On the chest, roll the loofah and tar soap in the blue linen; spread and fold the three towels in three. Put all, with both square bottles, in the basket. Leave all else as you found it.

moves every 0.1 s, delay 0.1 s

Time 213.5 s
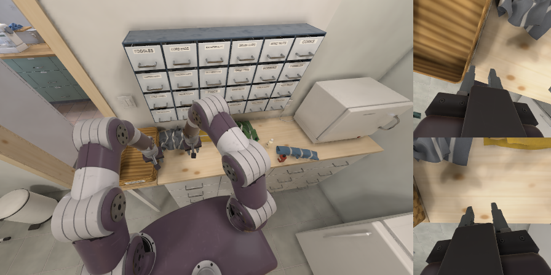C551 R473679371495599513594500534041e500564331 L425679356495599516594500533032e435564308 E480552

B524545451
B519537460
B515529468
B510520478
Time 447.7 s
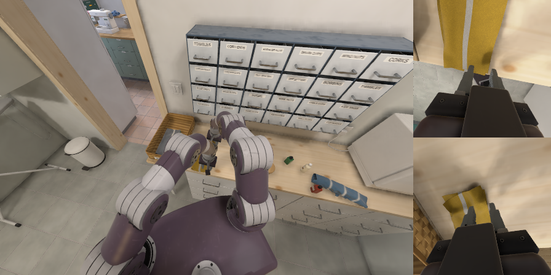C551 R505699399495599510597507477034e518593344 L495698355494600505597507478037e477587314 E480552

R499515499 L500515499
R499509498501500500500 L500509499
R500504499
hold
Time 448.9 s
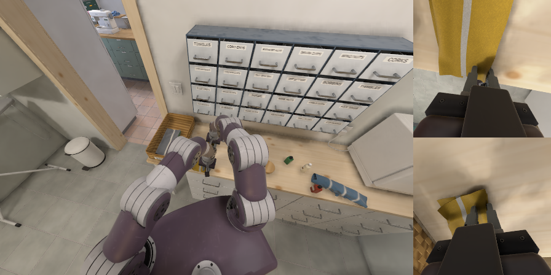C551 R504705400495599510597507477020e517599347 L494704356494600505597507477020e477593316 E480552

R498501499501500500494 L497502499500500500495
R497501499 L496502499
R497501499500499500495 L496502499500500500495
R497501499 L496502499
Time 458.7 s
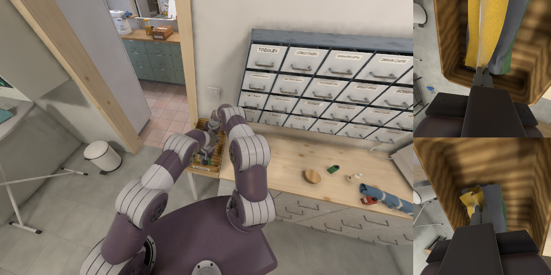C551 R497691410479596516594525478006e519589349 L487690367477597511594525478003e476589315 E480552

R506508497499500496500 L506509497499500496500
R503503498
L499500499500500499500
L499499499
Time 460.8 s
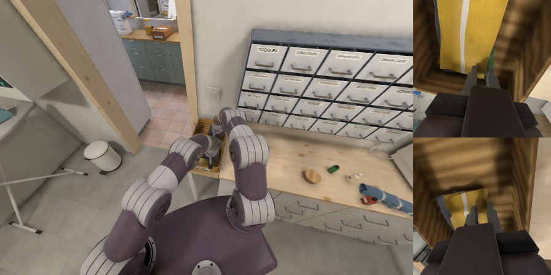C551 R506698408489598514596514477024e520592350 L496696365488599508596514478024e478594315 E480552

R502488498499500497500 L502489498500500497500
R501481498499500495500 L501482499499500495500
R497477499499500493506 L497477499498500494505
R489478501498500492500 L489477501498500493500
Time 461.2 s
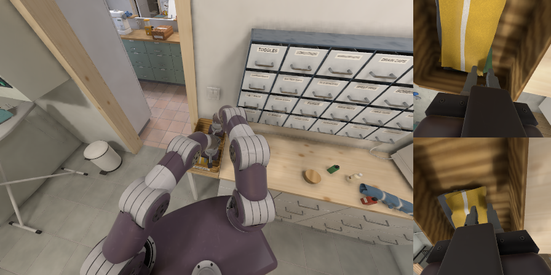C551 R506693408492599513597510477024e519589349 L497692365492599508597510477024e477589315 E480552

R481482503498500493500 L481481503498500493500
R477489504499500495500 L476490505499500495500
R477497505499500498506 L476497506500500498507
R482502503 L482501504
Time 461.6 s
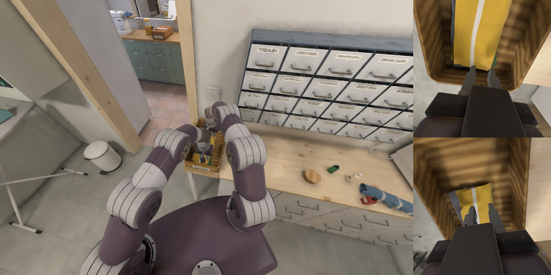C551 R499686410503599510597500477036e512588350 L489685367502600505597500477036e468582316 E480552

R487503501 L488503502
hold
R498499499
L499499498
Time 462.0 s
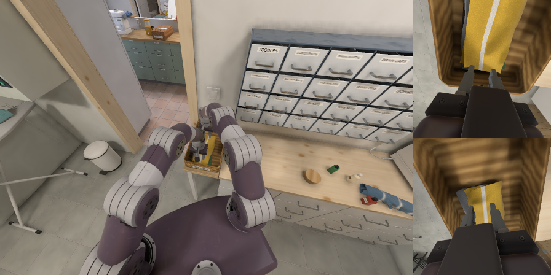C551 R494687411502599510597500477036e510590350 L485686368501600505597500477036e466582317 E480552

hold
hold
hold
R500503498 L501503500
R501507497 L502507501
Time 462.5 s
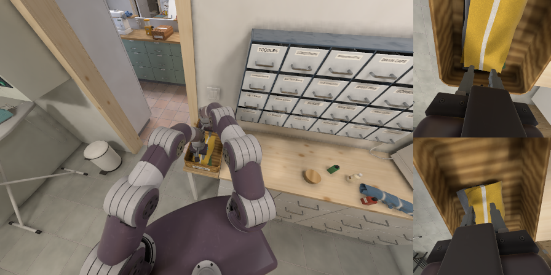C551 R494687411502599510597500477036e510590350 L485686368501600505597500477036e466583317 E480552

R503514497 L502514502
R503519497 L503519503
R502523497 L502522502
R501522499 L501522501
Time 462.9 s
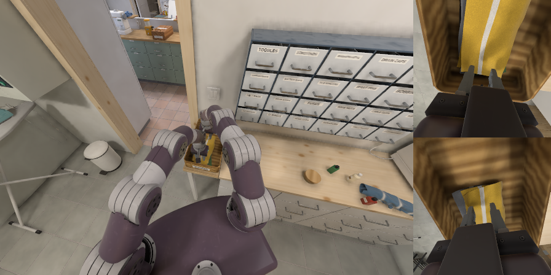C551 R495693410502600510597500477036e510594351 L486692369501600505597500477036e467588319 E480552

R500516499 L500517500
R499509499 L499510500
R499503498 L499503499
hold
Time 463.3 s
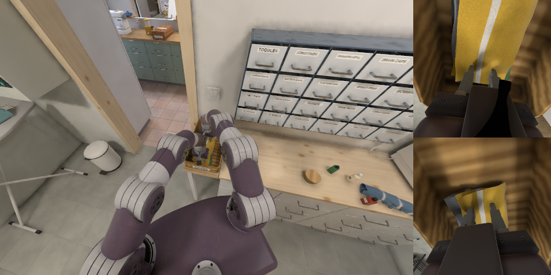C551 R495701410502599510597500477036e510599352 L486700370501600505597500477036e468595320 E480552

hold
hold
R500501498 L499501499
R500502498
L500501499
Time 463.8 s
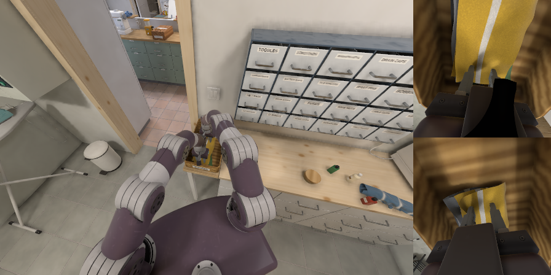C551 R495701410502599510597500477036e510600352 L486700370501600505597500477036e468595320 E480552

hold
hold
hold
R499501499 L499501499
L499502499
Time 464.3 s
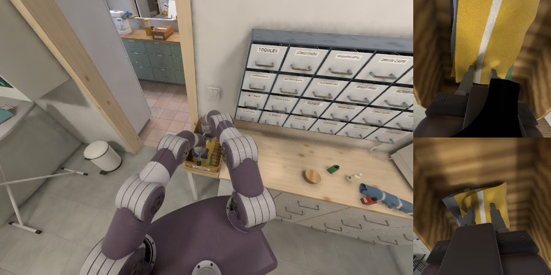C551 R495702410502599510597500477036e510600352 L486701370501600505597500477036e468595321 E480552

hold
R500500499
hold
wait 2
R499501499
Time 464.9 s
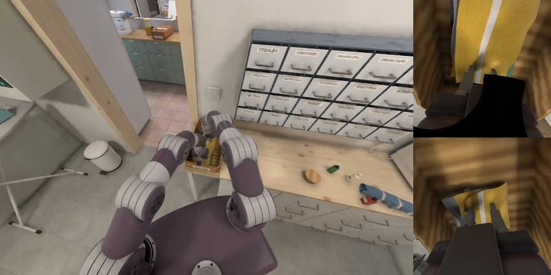C551 R495702410502599510597500477036e510601353 L486701370501600505597500477036e468595321 E480552

hold
R500501499
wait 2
R498500500 L498501499
R497500500 L496501500
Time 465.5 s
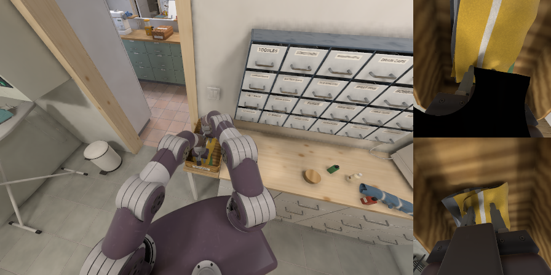C551 R495702410502599510597500477036e510601353 L486701370501600505597500477036e468596321 E480552

R494500501 L494501501
R492500502 L492501501
R491501502 L491501501
R491501501 L490501501
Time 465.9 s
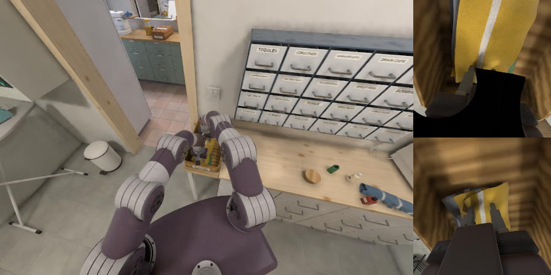C551 R493702411502599510597500477036e508602353 L484701371501600505597500477036e466595321 E480552

R491500501 L490501501
R491500502 L491501501
R493500501 L493501500
R495500500 L495501500
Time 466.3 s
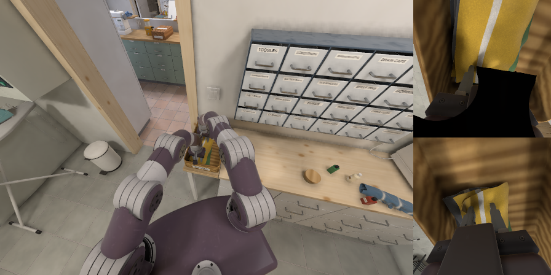C551 R490702412502599510597500477036e506604353 L480701372501600505597500477036e464595322 E480552

R497500500
hold
hold
R499495499 L498496499
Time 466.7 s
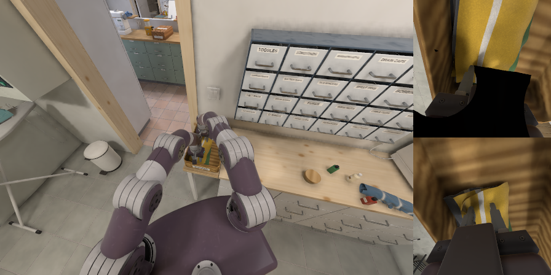C551 R489702412502599510597500477036e506604353 L480701372501600505597500477036e464595322 E480552

R499487499 L498489499
R499477499 L499479499
R501469497500500500505 L500471498500500500505
R506465493 L502467496
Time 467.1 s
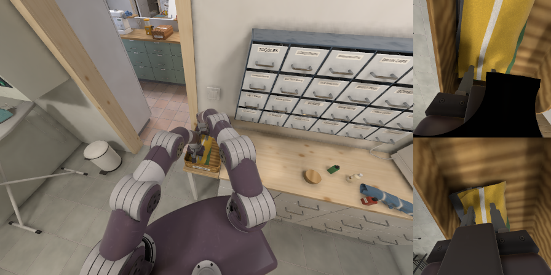C551 R489696412502599510597500477036e507599352 L480694372501600506597500477036e464591320 E480552

R511465490500500500504 L504466496500500500508
R514469488 L505470495
R517474486 L505474495
R519479485500500499500 L505479496
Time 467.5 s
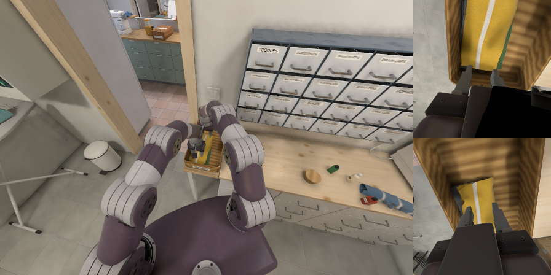C551 R495681407502599511597501477045e511582347 L482680370501600506597500477044e464579317 E480552

R520481484500500499506 L505482496499500500507
R523484483500500500500 L505485495
R526486482501500500500 L505486495
R529488480501500499500 L505489494
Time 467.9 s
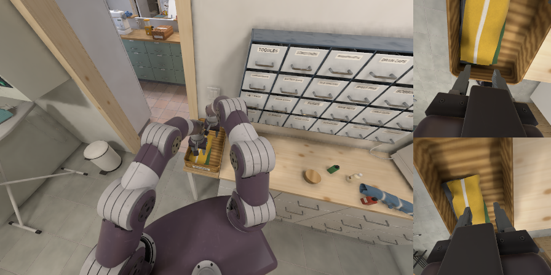C551 R504675401502599512597501477051e515575342 L484673369501600505597500477051e464575315 E480552

R529491479501500499505 L505491494500500500505
R523495484501500499500 L504495496
R516497489 L502498497
R508499494
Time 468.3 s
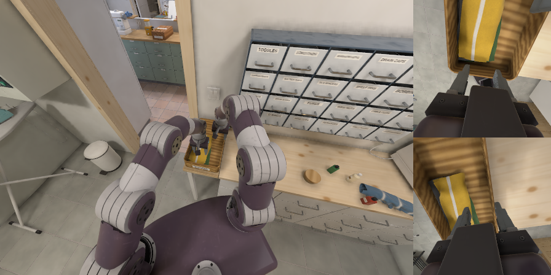C551 R516671394502599514597501478056e522566336 L486671368501600505597500477056e465573313 E480552

hold
hold
hold
R499498497500498500500 L500499498500502500500
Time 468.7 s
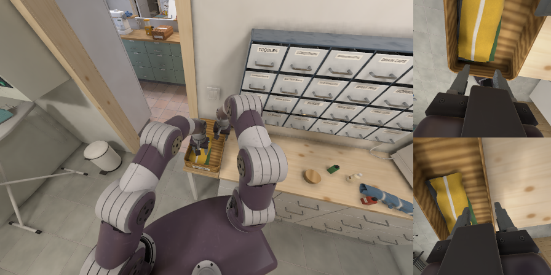C551 R517672394503599513597500478056e522566336 L486671368501600505597500477056e465573313 E480552

R500498495500494500500 L501499498500504500500
R500499493499489500500 L502499498501507500500
R500499491498484500500 L502499498501510500500
R501498489498483500500 L502499497501512500500
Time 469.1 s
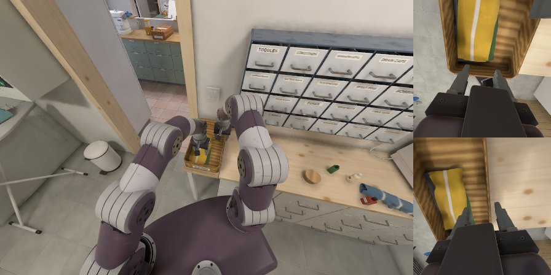C551 R517672392501599513599500490056e523566335 L487671367502600505595500469056e465572313 E480552

R501498488498483499504 L502499497500512500504
R501499489498483499500 L502499497500511500500
R501499489498482500500 L502499498501511500500
R501499489499483500500 L502499498501512499500
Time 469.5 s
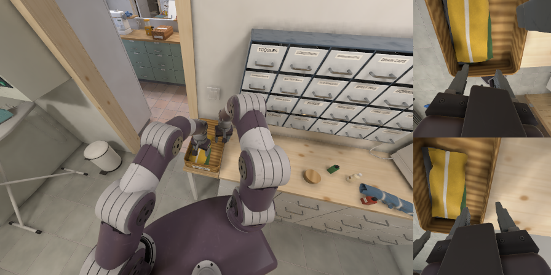C551 R518671388499600510599499517060e524564333 L488671367502600505588501453060e466572312 E480552

R501499489499483500500 L502498497501512499500
R501498489499483500500 L502498497501512499500
R501498488499483500500 L502499497501512499500
R501499489499483500500 L501500497500512499500
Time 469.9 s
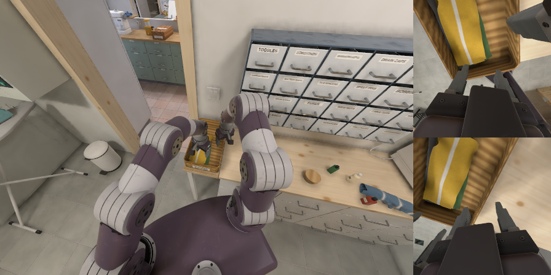C551 R518671383496600507589500545060e525562331 L489670366505600506576500435060e466571312 E480552

R501499489499482500505 L501499497500512499504
R502499489499482500500 L501499497501512499500
R502498489500483500500 L501499497501512499500
R501498488500483500500 L502499497501512499500
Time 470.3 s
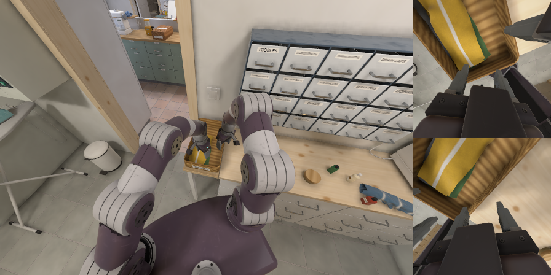C551 R519671378495600506574500568065e526561329 L490671365507600506563500422060e465571311 E480552

R501499488500483500500 L501499497501512499500
R502499489500483500500 L501499497501512498500
R502499489500483500503 L501499497501512497506
R502498489500483500500 L501499497501512497500
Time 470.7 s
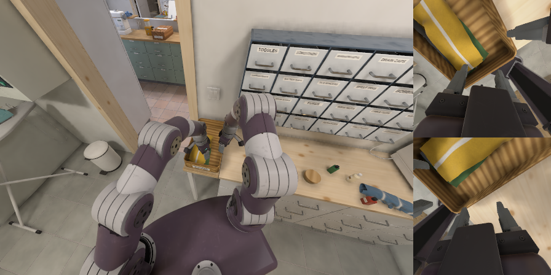C551 R520671374493600504556500583065e527560328 L491671365510599505549500413068e465571311 E480552

R502498488500483499500 L501499496501512497500
R502499488500483499500 L501499496501512497500
R502499488500482500500 L501499496501513497500
R503499488499483500500 L501499496501513496500
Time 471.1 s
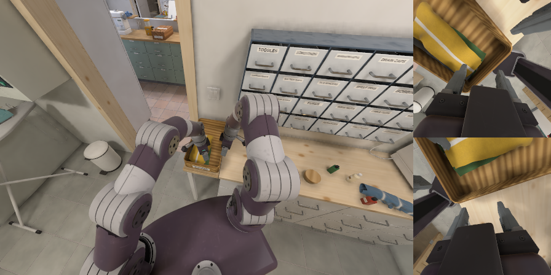C551 R521671370493600503532500595068e527559325 L492671364515599504532499405068e464570311 E480552

R503499488500483500500 L502499496501512496500
R503499488500483500500 L501499496501512496500
R503499488500483500504 L501499496502512496504
R502498491500487500500 L500499497501510497500
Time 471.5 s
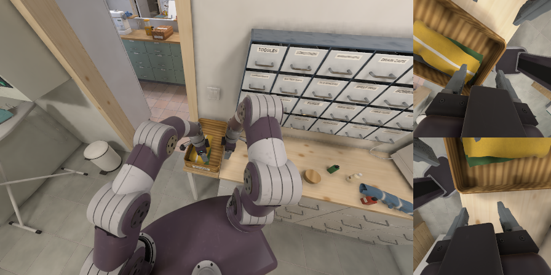C551 R523671365493600500506500600068e528558323 L492671362522598502513499401068e462570311 E480552

R501499494500492500500 L500499497500506498500
R500499496
L499499498500501500500
L499499499
